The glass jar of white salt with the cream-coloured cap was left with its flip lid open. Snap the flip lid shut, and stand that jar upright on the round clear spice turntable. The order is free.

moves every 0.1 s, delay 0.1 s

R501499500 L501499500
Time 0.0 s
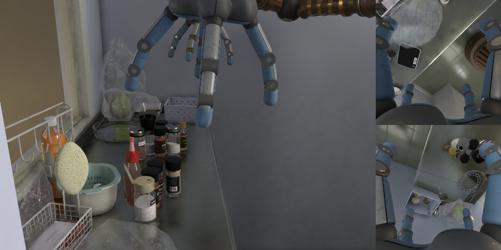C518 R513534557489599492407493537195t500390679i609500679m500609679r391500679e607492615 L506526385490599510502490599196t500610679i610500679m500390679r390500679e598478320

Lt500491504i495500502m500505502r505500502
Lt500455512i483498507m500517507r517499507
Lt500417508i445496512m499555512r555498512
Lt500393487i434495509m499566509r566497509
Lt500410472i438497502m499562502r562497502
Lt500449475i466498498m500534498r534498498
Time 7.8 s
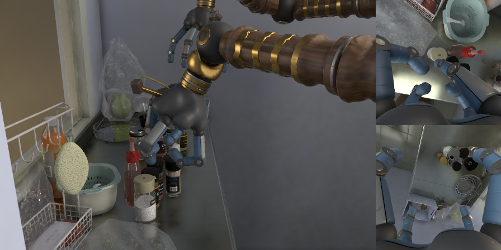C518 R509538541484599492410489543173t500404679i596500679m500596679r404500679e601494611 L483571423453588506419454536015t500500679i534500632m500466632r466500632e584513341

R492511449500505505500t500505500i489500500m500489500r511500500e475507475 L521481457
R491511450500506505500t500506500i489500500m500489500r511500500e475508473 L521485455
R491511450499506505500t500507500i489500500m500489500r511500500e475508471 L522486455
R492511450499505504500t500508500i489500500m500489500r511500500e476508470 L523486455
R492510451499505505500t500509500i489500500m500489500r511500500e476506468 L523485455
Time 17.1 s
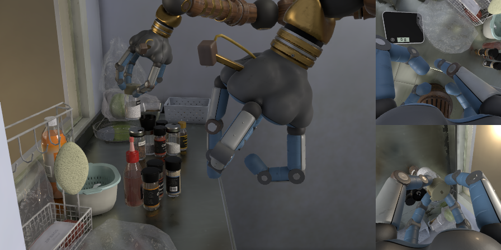C518 R459552508452587509452465580043t500470678i532500678m500533678r468500678e571498571 L512551364453588506419455536015t500500679i534500632m500466632r466500632e630503301

R481512548e506508509
R482512549500500500500e503505506
R482512548e503506504
R481512548500500500500e502505501
R481513548e499504497
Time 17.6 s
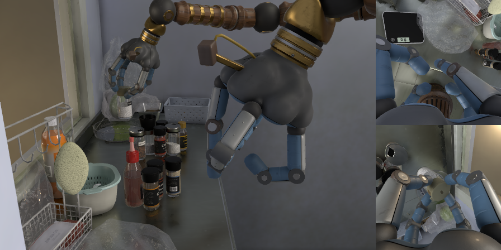C518 R448559535453588509451466580043t500470678i532500678m500533678r468500678e575501577 L512551364453588506419455536015t500500679i534500632m500466632r466500632e630503301

R482513548500501500500e498504494
R484517544e497506491
R487521538e496508489
R490526531e495509487
R493528526500500500500
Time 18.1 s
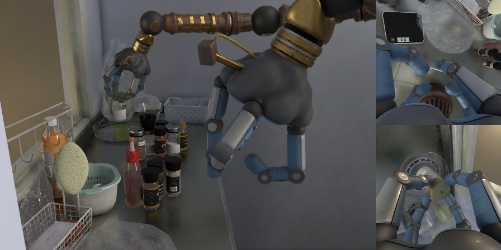C518 R439570559454588509451467581043t500470678i532500678m500533678r468500678e575504576 L512551364453588506419455536015t500500679i534500632m500466632r466500632e630503301

R495528520i488503495r514500493
R497526516
R499520509
R501513502
hold
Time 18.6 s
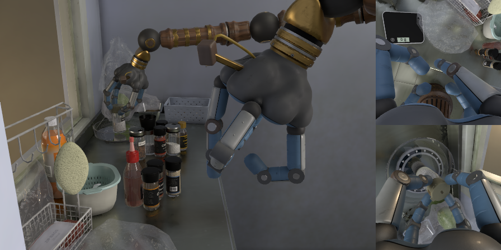C518 R436584567454588508451467581043t500470678i532500678m500533678r469500678e573510570 L512551364453588506419455536015t500500679i534500632m500466632r466500632e630503301

hold
R502500501
hold
R502500500t500507497i490502496m502489496r510500496
Rt500502499i497501499m501496499r503500499
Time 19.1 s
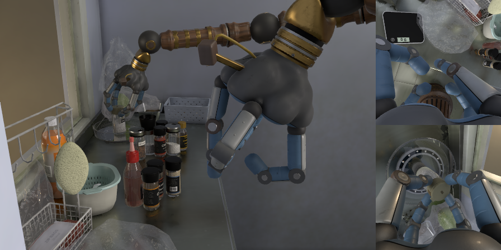C518 R436585567454588509451467581043t500470678i532500678m500533678r469500678e573510570 L512551364453588506419455536015t500500679i534500632m500466632r466500632e630503301

Rt500499500i501500500m500501500r499500500
Rt500499500i501500500m500501500r499500500
Rt500498500i502500500m500502500r498500500
Rt500497500i502500500m500502500r498500500
Rt500493500i505500500m500505500r494500500
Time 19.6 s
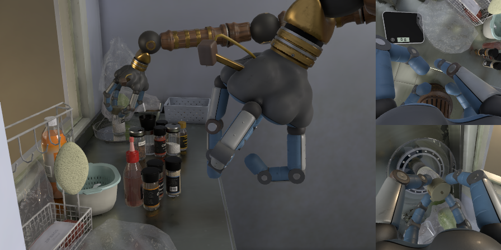C518 R436585567454588509451467581048t500467679i534500678m500535679r466501678e573511569 L512551364453588506419455536015t500500679i534500632m500466632r466500632e630503301

Rt500488500i511500500m500511500r489500500
Rt500484500i516500500m500515500r484499500
Rt500485500i516500500m500515500r484499500
Rt500490500
hold
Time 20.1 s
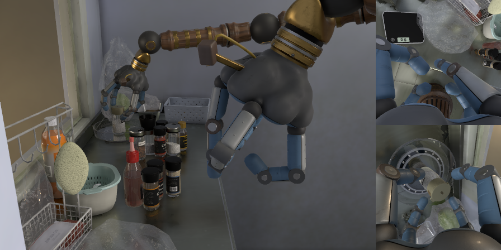C518 R436585567454588509451467581084t500448679i551500678m500551679r449500678e573511569 L512551364453588506419455536015t500500679i534500632m500466632r466500632e630503301

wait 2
R502498500
R503490500
R505479500
R508468500
R513462499e505484517
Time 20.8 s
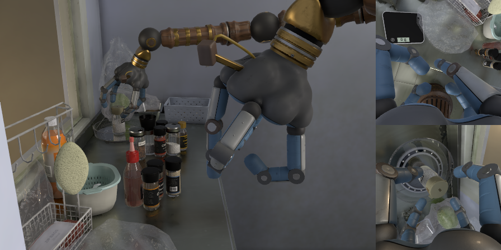C518 R437581567454588509451466581090t500445679i555500678m500555679r445500678e574509572 L512551364453588506419455536015t500500679i534500632m500466632r466500632e630503301

R523460498
R532463495
R536468494
R536472495e518493527
R529479496e513493519
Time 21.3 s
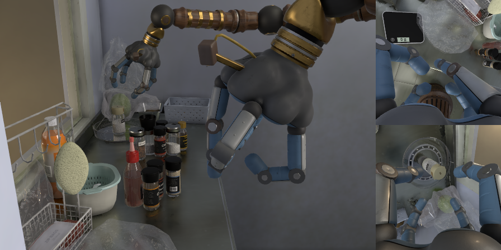C518 R450562565453588509452466581090t500445679i555500678m500555679r445500678e583504589 L512551364453588506419455536015t500500679i534500632m500466632r466500632e630503301

R520486497
R510493498
hold
hold
hold
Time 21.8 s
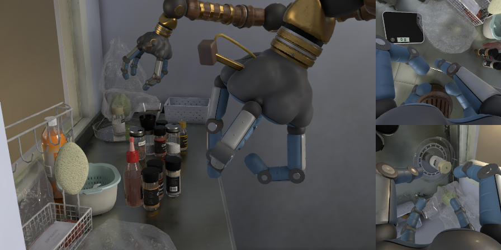C518 R458555563454588509451466581090t500445679i555500678m500555679r445500678e588502596 L512551364453588506419455536015t500500679i534500632m500466632r466500632e630503301

hold
hold
R502499501
hold
hold
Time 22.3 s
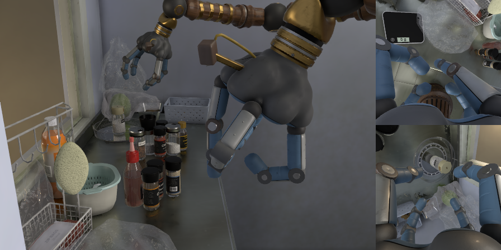C518 R458555563454588509451467581090t500445679i555500678m500555679r445500678e588502596 L512551364453588506419455536015t500500679i534500632m500466632r466500632e630503301

hold
hold
hold
hold
hold
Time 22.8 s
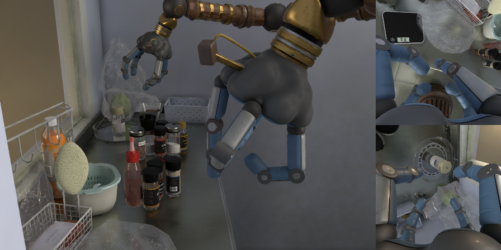C518 R458555563454588509451467581090t500445679i555500678m500555679r445500678e588502597 L512551364453588506419455536015t500500679i534500632m500466632r466500632e630503301

done
